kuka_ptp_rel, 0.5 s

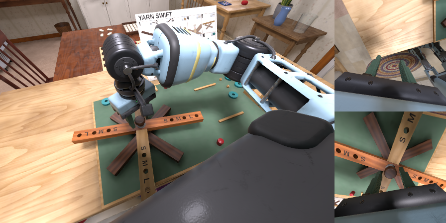R joints 111 28 -78 111 -94 101 66, 453 -91 921, 2 0 -100, -25 97 -1, 48. L joints 127 70 -74 117 104 -109 10, 415 354 1038, 0 0 -100, -63 -77 0, 50. Torso joints 378. Base. Head -30 51. Camera 190 -38 1274, 54 -32 -78, -51 -86 0

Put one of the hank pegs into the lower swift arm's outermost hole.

R: PTP_REL {A1 -7.32, A2 -1.42, A3 5.06, A4 -1.29, A5 -3.52, A6 4.05, A7 -1.33}
L: PTP_REL {A1 -16.21, A2 -2.99, A3 15.60, A4 -1.03, A5 -3.55, A6 -5.31, A7 0.59}
SET_torso({t1 28.3})
